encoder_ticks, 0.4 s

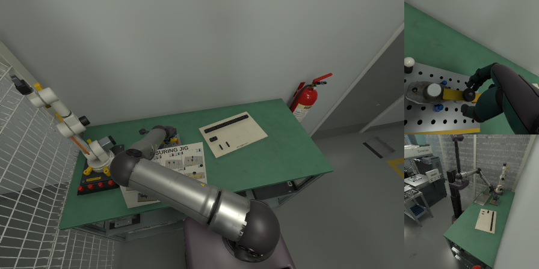R joints -56 83 -49 75 55 18 20, 645 223 87, -1 1 -100, 95 -31 -1, 35, tips 15 21 125, 23 72 125, 6 72 125, -10 40 66, -22 40 59. Torso joints 909. Base. Head -11 53. Camera 15 143 927, 59 -12 -80, -20 -98 0
1413,2996,1487,2902,2679,2250,2277,35,15,21,125,23,72,125,6,72,125,-10,40,66,-22,40,59,909,0,0,2048,1918,2648

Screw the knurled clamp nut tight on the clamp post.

1773,2825,1996,2961,2438,1982,1790,36,15,22,125,23,71,126,6,72,125,-10,40,66,-21,40,59,909,0,0,2048,1918,2647
